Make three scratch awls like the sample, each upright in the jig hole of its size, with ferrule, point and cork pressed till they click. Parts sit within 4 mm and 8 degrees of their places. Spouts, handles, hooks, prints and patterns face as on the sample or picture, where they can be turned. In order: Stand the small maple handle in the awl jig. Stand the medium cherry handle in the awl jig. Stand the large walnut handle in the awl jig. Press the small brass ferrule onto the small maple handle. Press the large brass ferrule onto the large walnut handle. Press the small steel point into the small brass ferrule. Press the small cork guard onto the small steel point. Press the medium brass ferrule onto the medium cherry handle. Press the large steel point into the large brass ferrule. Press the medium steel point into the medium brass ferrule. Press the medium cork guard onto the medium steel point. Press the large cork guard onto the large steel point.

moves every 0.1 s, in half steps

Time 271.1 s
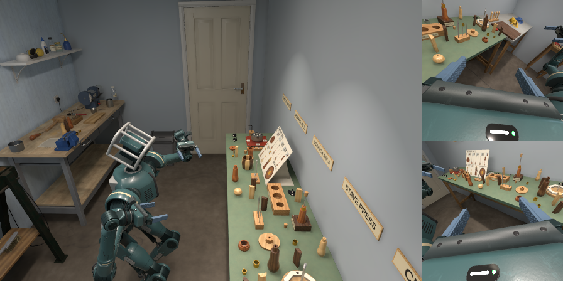C527 R437698473578529556561490421110e376755439 L465704594541536416413487452110e444748681

hold
R500498500 L500496500
R500490500e500490500 L500490500e500490500
R500478500e500478500 L500480500e498480500
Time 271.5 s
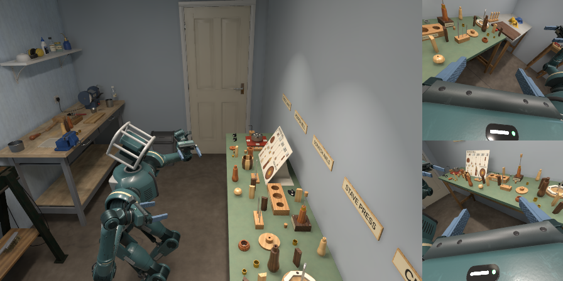C527 R437696473578529556561490421110e375754439 L465702594541536416413487452110e444746680

R500468500e500468500 L500468500e498468500
R500460500e500460500 L500460500e500460500
R500452500e500452498 L500452500e504452499
R500448500e497448496 L500448500e506450497
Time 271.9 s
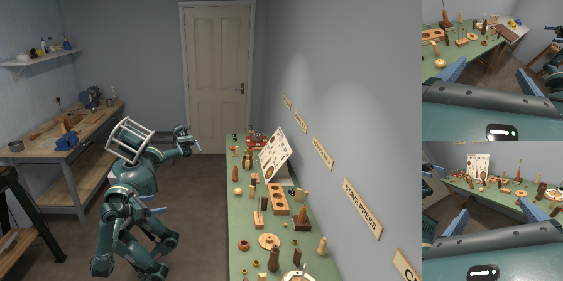C527 R437687473578529556561490421110e375746439 L465693594541536416413487452110e444738680

R500452500e498452498 L500452500e504452499
R500460500e500460500 L500460500e498460500
R500458500e500460500 L500460500e500460500
R500460500e500460500 L500460500e500460500
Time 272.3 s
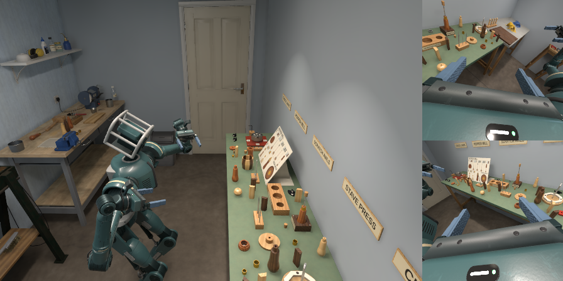C527 R437677473578529556561490421110e375735438 L465683594541536416413487452110e444728680

R500464500e500464502 L500462500e498462500
R500462500e500462502 L500460500e498460500
R500454500e500454500 L500454500e500454500
R500454500e502454500 L500454500e500454500
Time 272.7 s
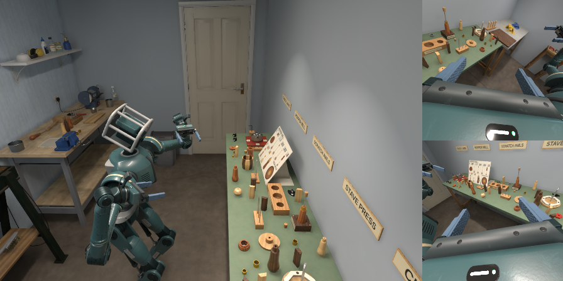C527 R437669473578529556561490421110e375726439 L465675594541536416413487452110e444719680

R500456500e502458500 L500458500e500458500
R500458500e500458500 L500460500e500460500
R500460500e500460500 L500460500e500460500
R500460500e500460500 L500458500e500458500
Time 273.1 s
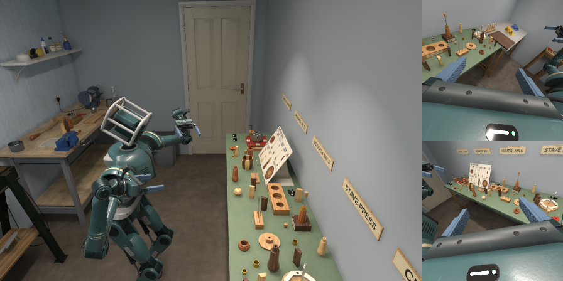C527 R437659473578529556561490421110e375717438 L465665594541536416413487452110e444709680

R500462500e500462500 L500460500e500460500
R500462500e500462500 L500462500e500462500
R500462500e500462500 L500464500e500464500
R500462500e500462500 L500464500e500464500
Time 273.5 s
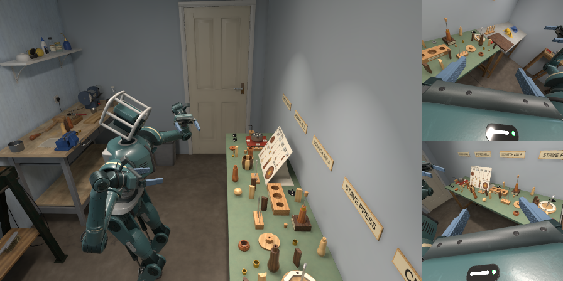C527 R437650473578529556561490421110e375708438 L465656594541536416413487452110e444701680

R500466500e500466502 L500466500e498466500
R500472500e503474506 L500472500e494470503
R500484500e503484506 L500482500e494480503
R500494500
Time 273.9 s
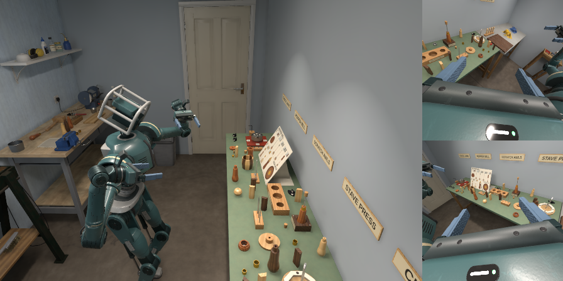C527 R437645473578529556561490421110e376703439 L465651594541536416413487452110e443695681

hold
hold
hold
hold
B503500501
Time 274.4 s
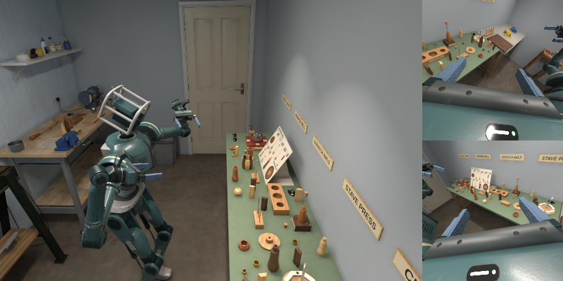C527 R437645473578529556561490421110e376703439 L465651594541536416413487452110e443695681

B512500502
B524501504
B535501507
B545501509
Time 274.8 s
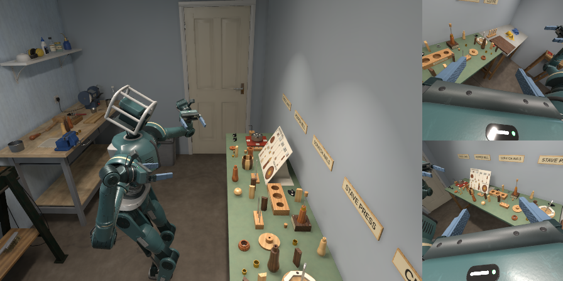C527 R450645472577529557562490422110e386703438 L476651594543535417414487450110e451695680

B553501510
B560502511
B564502512
B566502512
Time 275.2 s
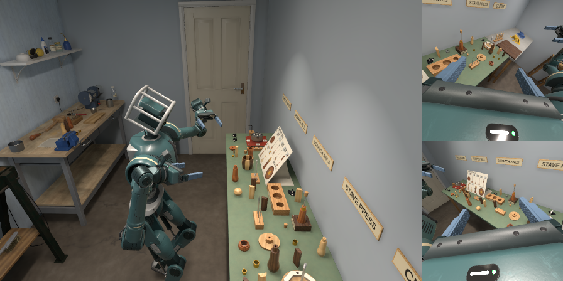C527 R476645472575529560564490424110e416703436 L498651594545536418416487448110e473695680

B565502512
B562502512
B556502511
B550502510
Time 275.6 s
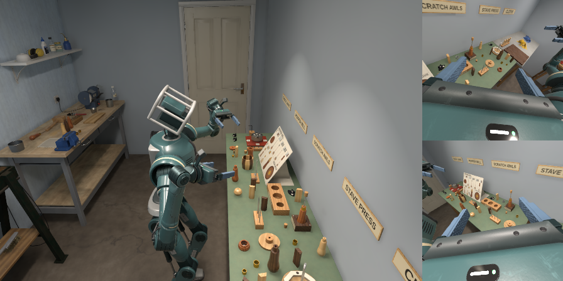C527 R507645473573529562567490427110e448703435 L525651596548536420418487445110e496695681

B542501508
B532501506
B520501504
B508500501
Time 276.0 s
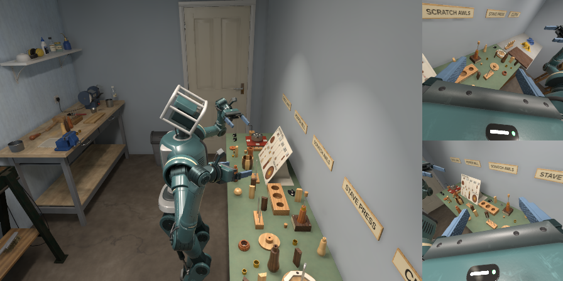C527 R524645474571529564569490428110e465703435 L539651598550536421419487443110e508695682

hold
hold
hold
hold
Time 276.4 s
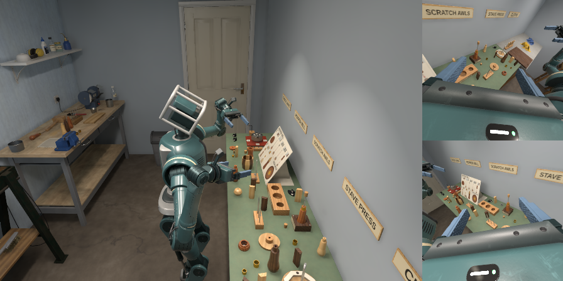C527 R523645474572529564568490428110e465703435 L538651597550536421419487443110e508695682

hold
hold
E501501
E508514
E519536
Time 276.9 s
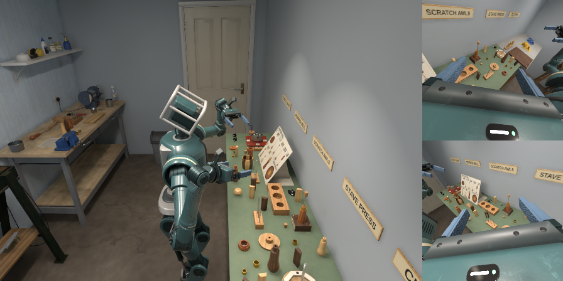C527 R523645474572529564568490428110e465703435 L538651597550536421419487443110e508695682

E527552
E526550
hold
hold
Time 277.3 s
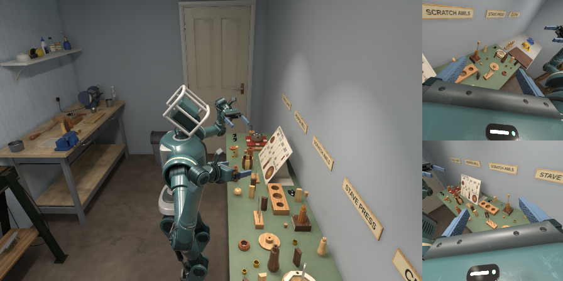C527 R523645474572529564568490428110e465703435 L538651597550536421419487443110e508695682

hold
hold
hold
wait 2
R514520499500504504460
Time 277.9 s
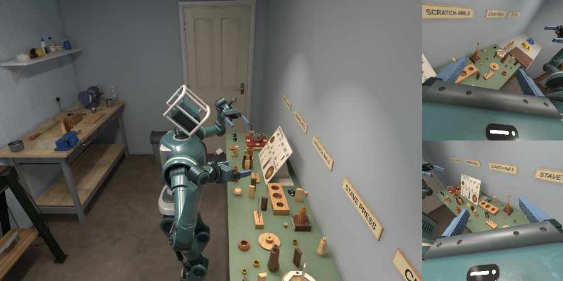C527 R523646474572529563568490427110e465703435 L538651597550536421419487443110e508695682

R530542498500510506460
R548562498499516510460
R560576499499520514460
R566582497497522514465
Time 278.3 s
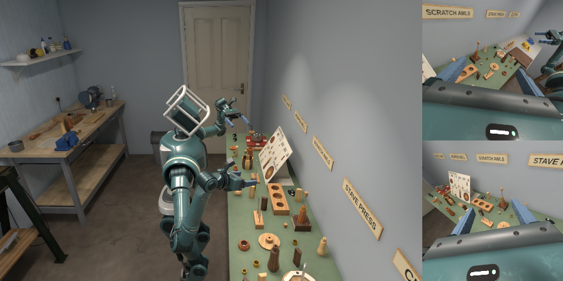C527 R535660474576536554559495420077e464709437 L538651597550536421419487443110e508695682

R568584497497522514500
R570582497499522514500
R570580497499522514500
R571578495497522514500
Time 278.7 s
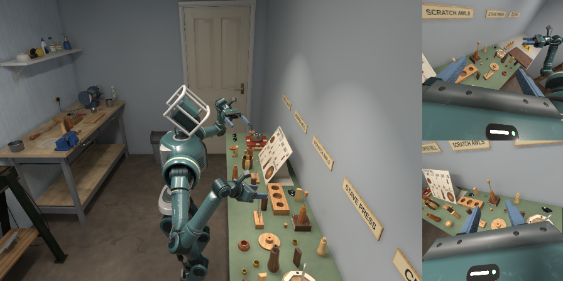C527 R550677473580544541546499411055e462713439 L538651597550536421419487443110e509695682

R573576496497522514500
R575576496499522514500
R574574498499522514500
R576572498499522514500
